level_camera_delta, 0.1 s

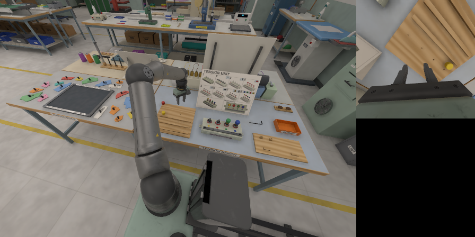R 22 626 693, 0 100 0, -83 0 -55, 42. Base. Camera 735, 0 77 64, 100 0 0

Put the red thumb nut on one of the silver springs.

R463505520500482500500
